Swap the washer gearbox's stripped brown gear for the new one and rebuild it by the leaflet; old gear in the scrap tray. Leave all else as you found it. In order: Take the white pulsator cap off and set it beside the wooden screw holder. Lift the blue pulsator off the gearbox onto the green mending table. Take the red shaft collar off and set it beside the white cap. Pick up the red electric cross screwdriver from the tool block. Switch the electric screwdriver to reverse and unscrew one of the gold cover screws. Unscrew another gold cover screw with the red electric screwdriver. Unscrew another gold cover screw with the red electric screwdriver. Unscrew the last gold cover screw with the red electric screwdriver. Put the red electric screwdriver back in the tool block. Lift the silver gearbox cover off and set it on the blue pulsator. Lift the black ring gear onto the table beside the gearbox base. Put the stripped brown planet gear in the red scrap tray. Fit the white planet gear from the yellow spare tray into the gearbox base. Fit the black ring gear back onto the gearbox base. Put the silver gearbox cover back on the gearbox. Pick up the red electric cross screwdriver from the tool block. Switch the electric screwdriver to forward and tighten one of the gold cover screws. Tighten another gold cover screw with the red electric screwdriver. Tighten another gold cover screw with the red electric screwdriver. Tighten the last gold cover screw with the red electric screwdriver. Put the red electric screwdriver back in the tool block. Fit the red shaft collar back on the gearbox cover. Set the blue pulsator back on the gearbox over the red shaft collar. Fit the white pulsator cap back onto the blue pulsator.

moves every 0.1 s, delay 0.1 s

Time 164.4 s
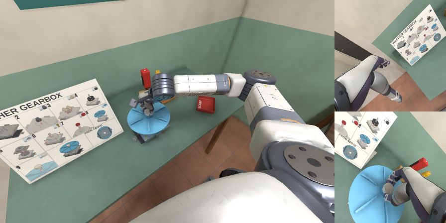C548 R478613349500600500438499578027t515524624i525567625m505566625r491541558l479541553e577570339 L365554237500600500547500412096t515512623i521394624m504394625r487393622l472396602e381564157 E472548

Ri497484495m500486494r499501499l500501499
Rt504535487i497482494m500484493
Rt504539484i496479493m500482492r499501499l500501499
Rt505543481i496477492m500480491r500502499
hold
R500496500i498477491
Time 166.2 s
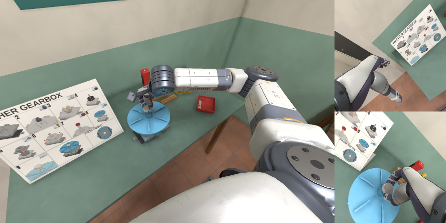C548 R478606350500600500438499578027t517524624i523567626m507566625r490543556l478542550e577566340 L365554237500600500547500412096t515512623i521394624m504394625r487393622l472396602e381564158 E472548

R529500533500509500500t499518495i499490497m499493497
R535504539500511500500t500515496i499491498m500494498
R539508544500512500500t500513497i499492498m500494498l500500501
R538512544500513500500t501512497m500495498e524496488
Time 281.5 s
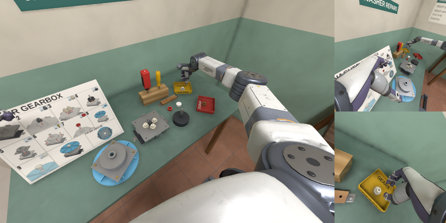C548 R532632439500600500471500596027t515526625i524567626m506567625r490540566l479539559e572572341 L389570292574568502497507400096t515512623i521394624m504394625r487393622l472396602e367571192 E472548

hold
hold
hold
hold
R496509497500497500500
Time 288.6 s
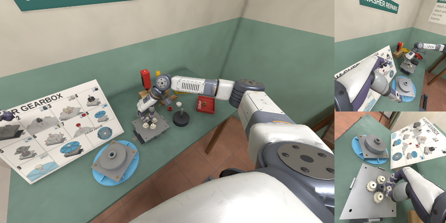C548 R475633355500600500405500469008t515535624i524556625m506558625r489543556l478542551e573578339 L389570292574568502497507400096t515512623i521394624m504394625r487393622l472396602e367571192 E472548

R500500500
hold
hold
hold
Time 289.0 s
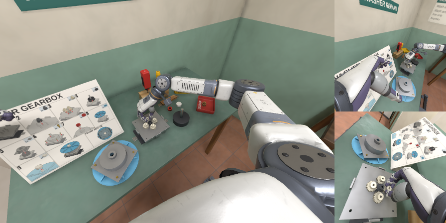C548 R474633355500600500405500469008t515535625i524556625m506558625r489543556l478542551e573578339 L389570292574568502497507400096t515512623i521394624m504394625r487393622l472396602e367571192 E472548

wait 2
Rt500507498i499496499m500497499
R500500500500501500500t500501500i500499500m500499500
R500500500500500500500t500498500i500502500m500502500
Rt500496500i500504500m500504500
R500497500500499500500t500493500i500510500m500508500r500499501l500499501
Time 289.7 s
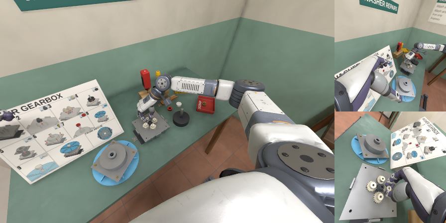C548 R474633355500600500405500469010t515533625i524557626m506559625r489543556l478542551e573578339 L389570292574568502497507400096t515512623i521394624m504394625r487393622l472396602e367571192 E472548

R501491500t500493500i500511500m500510500r500500503l501498504
R505479502500501500500i500507500m500505500r500499505
R511471503500503500500t500497500i500504500m501503500r500499503l501498505
R513476503500509500500i500501500r500498506l500500503
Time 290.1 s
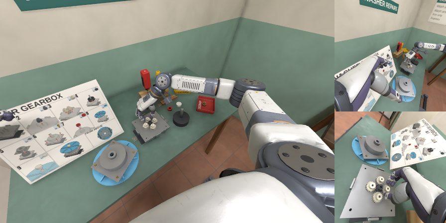C548 R475629355500600500405500469027t515526625i524568626m506568625r490542559l478540554e574577339 L389570292574568502497507400096t515512623i521394624m504394625r487393622l472396602e367571192 E472548

R513487503500516500500l500500503
R514496503500520500500r500499504
R516497504500521500500
R518497504500520500500r500500501l501500501
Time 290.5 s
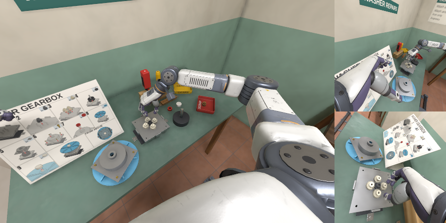C548 R480623356500600500401500486029t515525625i524569626m507569625r490540565l478540558e581573337 L389570292574568502497507400096t515512623i521394624m504394625r487393622l472396602e367571192 E472548

R520497504500520500500
R521498505500521500500
R520498505500521500500l500499501
R520498505500521500500
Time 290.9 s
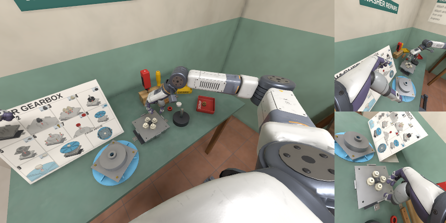C548 R488622358500600500401500514029t515525625i524569626m507569625r490540566l479540559e590571333 L389570292574568503497507400096t515512623i521394624m504394625r487393622l472396602e367571192 E472548

R519497505500520500500e518492490
R519497505500521500500e515492491
R518498504500521500500e515493491
R517499504500521500500l501500500
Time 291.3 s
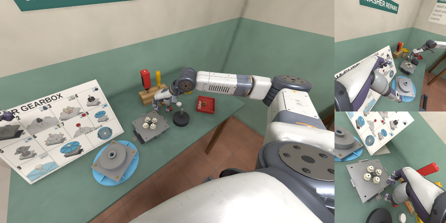C548 R495621360500600500409500541029t515525625i524569626m507569625r490540566l478539559e597568329 L389570292574568502497507400096t515512623i521394624m504394625r487393622l472396602e367571192 E472548

R516498504500520500500
R517498504500520500500
R519498504500521500500
R523499505500521500500
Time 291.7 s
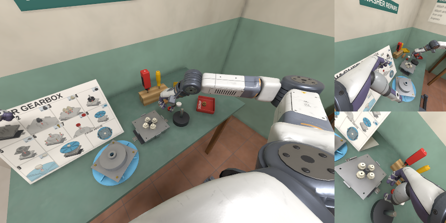C548 R502620361500600500423500564029t515525625i524569626m507569625r490540566l479539559e602567326 L389570292574568502497507400096t515512623i521394624m504394625r487393622l472396602e367571192 E472548

R526499506500521500500
R525499506500521500500
R522499506500521500500
R520500505500520499500
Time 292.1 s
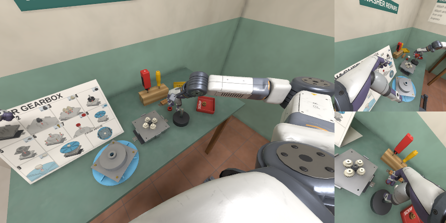C548 R511619364499600500444499583029t515525625i524569626m507569625r490540566l479539559e606566322 L389570292574568502497507400096t515512623i521394624m504394625r487393622l472396602e367571192 E472548

R520501505500520499500
R518506504500517500500
R514510504500514500500
R508509502
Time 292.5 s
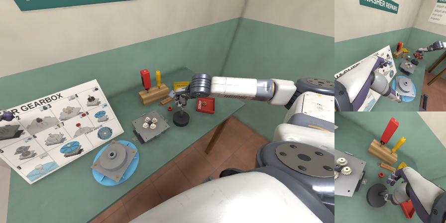C548 R519620365500600500468499595029t515525625i524569626m507569625r490540566l479539559e608565320 L389570292574568502497507400096t515512623i521394624m504394625r487393622l472396602e367571192 E472548

hold
hold
hold
R500509500
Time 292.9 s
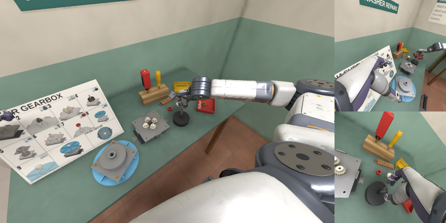C548 R521622366500600500474500597029t515525625i524569626m507569625r490540566l479539559e608566320 L389570292574568502497507400096t515512623i521394624m504394625r487393622l472396602e367571192 E472548

R500519500
R500527500
R500528500500501500500t500507500i500494500m500495500
R501526500
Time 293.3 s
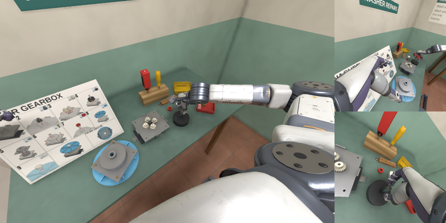C548 R521629366500600500474500597029t515525625i524569626m507569625r490540566l479539559e608568320 L389570292574568502497507400096t515512623i521394624m504394625r487393622l472396602e367571192 E472548

R500523500t500507500i500494500m500495500
R500515500t500506500i500494500m500495500
Rt500506500i500494500m500495500
Rt500506499i500494499m500495500
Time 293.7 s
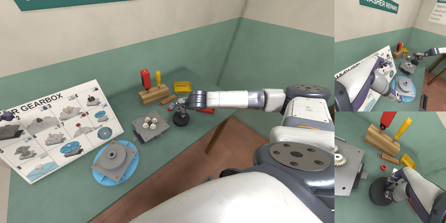C548 R521637366500600500475500597013t515533625i524561626m507562625r490540566l479539559e606571320 L389570292574568502497507400096t515512623i521394624m504394625r487393622l472396602e367571192 E472548

Rt500500499i500497499m500495500
Rt501504498m500499499
Rt501510497i499496499m499498498r500500499l500500499
Rt502516496i499494499m499497498r500500497l500500497
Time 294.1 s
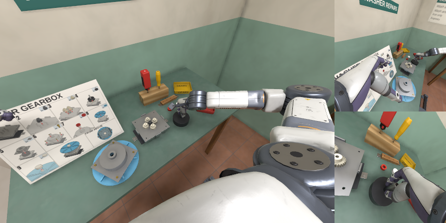C548 R521637366500600500475500597010t515534624i524558625m507559625r490540566l479539559e606571320 L389570292574568502497507400096t515512623i521394624m504394625r487393622l472396602e367571192 E472548

Rt502516496i498493498m499495498l501500497
Rt502514496i498492497m500494498r500500497
R500497500r500500497l501501498
R500494500l501501498
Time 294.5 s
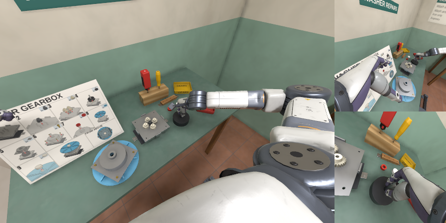C548 R521637366500600500475500597007t515537625i524558626m506560625r490540562l479539556e606571320 L389570292574568502497507400096t515512623i521394624m504394625r487393622l472396602e367571192 E472548

R499482500m500494497r500500497l500500498e501491501
R497466499500499500500r500501497l500500498
R490453497500497500500
R480449492500495500500r500501497l500501498
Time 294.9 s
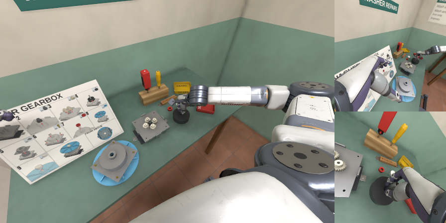C548 R520629366500600500475500597007t515537625i524558626m506560625r490541559l479540554e607568320 L389570292574568502497507400096t515512623i521394624m504394625r487393622l472396602e367571192 E472548

R467458487500491500500
R455473482499487500500
R446487478499484500500t501513495r500501499l500501499e465508526
R442494478500484500500e458508528
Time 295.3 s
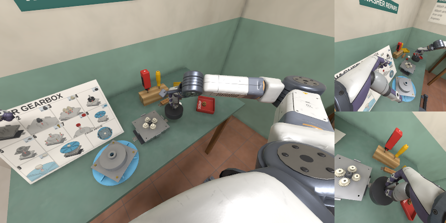C548 R507614361500600500462500592007t515537625i524558626m506560625r490541557l478541552e601567326 L389570292574568502497507400096t515512623i521394624m504394625r487393622l472396602e367571192 E472548

R443498478500484500500
R444499478500484500500t501513496r500501499
R453503481500486500500
R468511487500491500500
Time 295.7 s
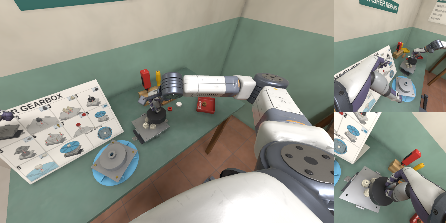C548 R485613352500600500443500582007t514536624i524558626m506559625r490542556l478541551e585571336 L389570292574568502497507400096t515512623i521394624m504394625r487393622l472396602e367571192 E472548

R483513492500495501500
R494509497500498501500
R498502499
hold
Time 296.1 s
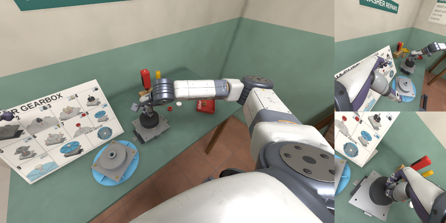C548 R478617349500600500438500578007t514536624i524558626m506559625r490543556l478541551e577574338 L389570292574568502497507400096t515512623i521394624m504394625r487393622l472396602e367571192 E472548

hold
hold
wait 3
R501500500
R501502499
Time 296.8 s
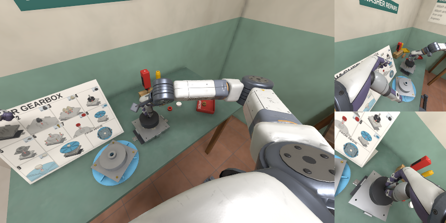C548 R478617349500600500438500578007t514536624i524558626m506559625r490543556l478541551e577574338 L389570292574568502497507400096t515512623i521394624m504394625r487393622l472396602e367571192 E472548

R501503499
R501505499
R501505500
R500506500
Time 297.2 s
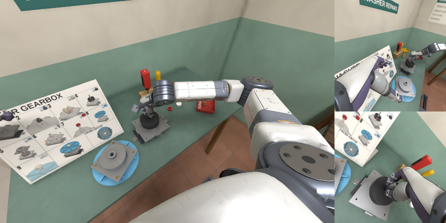C548 R479619349500600500438500578007t514536624i524558626m506559625r490543556l478541551e578575338 L389570292574568502497507400096t515512623i521394624m504394625r487393622l472396602e367571192 E472548

R500505500
R499505500
R500505500
R500505500
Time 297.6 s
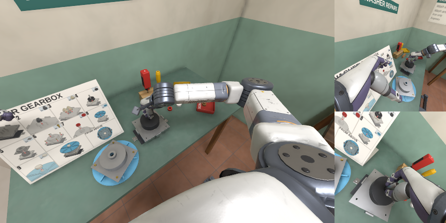C548 R479621349500600500438500578007t514536624i524558626m506559625r490543556l478541551e578576337 L389570292574568502497507400096t515512623i521394624m504394625r487393622l472396602e367571192 E472548

R500505500
R500505500
R500506500
R500506500
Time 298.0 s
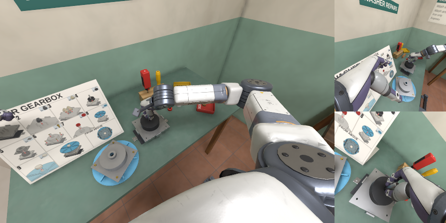C548 R479623349500600500438500578007t514536624i524558626m506559625r490543556l478541551e578577337 L389570292574568502497507400096t515512623i521394624m504394625r487393622l472396602e367571192 E472548

R500504500
hold
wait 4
R500501500500501500500t501506498i499496499m500497499
Rt500499500i500499500m500499500
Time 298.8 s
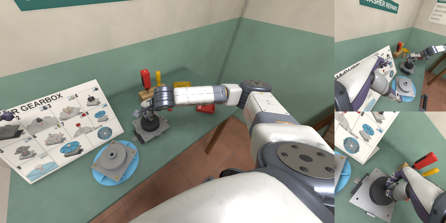C548 R479625349500600500438500578007t514536624i524558626m506559625r490543556l478541551e578578337 L389570292574568502497507400096t515512623i521394624m504394625r487393622l472396602e367571192 E472548

Rt500498500i500502500m500502500
R500500500500499500500t500496500i500504500m500504500
R500497500t500489500i500511500m500511500r500499502l500499501
R500490500i500511499m500512500r500497503l501497503
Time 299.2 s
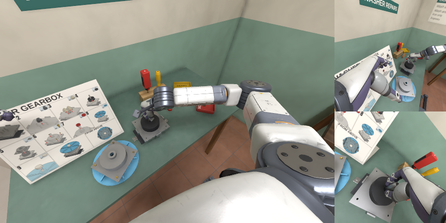C548 R479625349500600500438500578012t514534625i524560626m506561625r490543556l478541551e578578337 L389570292574568502497507400096t515512623i521394624m504394625r487393622l472396602e367571192 E472548

R500475500t501493499i500507499m500505500r500498506l501498505
R498461498t501498500i500502500r500499504e496481506
R491456490500497500500r500500503e488479509
R481462478500493500500t500494500i500506500m500506500r500500502l500500502
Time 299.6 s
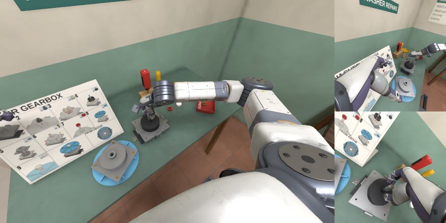C548 R478617349500600500438500578031t515524624i524570625m506570625r490540561l479539556e577574338 L389570292574568502497507400096t515512623i521394624m504394625r487393622l472396602e367571192 E472548

R471481466500489499500t500492500i500508500m500508500r500500502
R464500460500488499500r500500502l500500502
R461515457499486500500r500500502
R462521457499484500500r500500502l500500502e460514503
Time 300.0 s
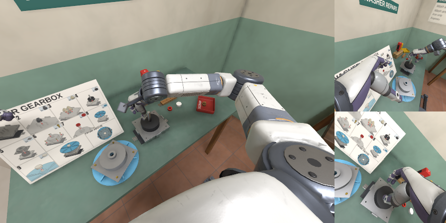C548 R469608338500600500429500570044t515518624i524577625m506577625r490540563l478539558e566572342 L389570292574568502497507400096t515512623i521394624m504394625r487393622l472396602e367571192 E472548

R463523457500484500500r500500502e460514501
R463524458500485500500e460515499
R463524457500485501500e460517496
R465524459500486501500
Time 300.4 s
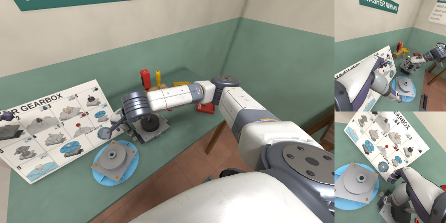C548 R454616321501600500416500554046t515516624i524578625m506577625r490540566l478539559e550577343 L389570292574568502497507400096t515512623i521394624m504394625r487393622l472396602e367571192 E472548

R470520465500488500500
R477516473500491500500
R487508485
hold
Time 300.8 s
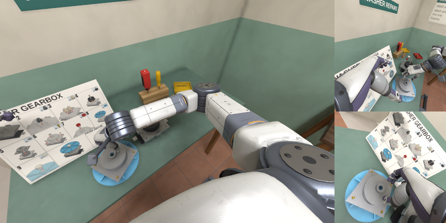C548 R442624307501600500408500539046t515516624i524578625m506577625r490540566l478539559e537583340 L389570292574568502497507400096t515512623i521394624m504394625r487393622l472396602e367571192 E472548

R500500500
hold
R500500500
hold
